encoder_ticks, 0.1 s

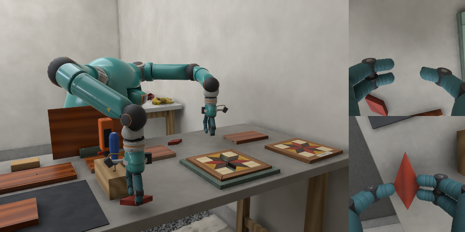R joints 79 99 -90 75 111 -65 -133, 416 -623 36, 0 -1 -100, -54 84 -1, 29, tips 0 -25 130, 12 21 131, -12 21 131. L joints 104 31 -82 77 -87 81 0, 520 -5 62, -1 -1 -100, 39 -92 1, 35, tips 0 27 130, 12 -25 131, -12 -25 131. Torso joints 448. Base. Camera 733 -1298 432, -28 94 -21, 96 28 -1
2951,3170,1021,2897,3311,1304,531,29,0,-25,130,12,21,131,-12,21,131,3230,2402,1116,2924,1061,2972,2051,35,0,27,130,12,-25,131,-12,-25,131,448,0,0,2048

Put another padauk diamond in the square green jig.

2982,3160,1035,2943,3271,1276,694,15,0,-11,123,12,10,126,-12,9,126,3230,2402,1116,2923,1061,2972,2050,35,0,28,130,12,-26,131,-12,-25,131,448,0,0,2048
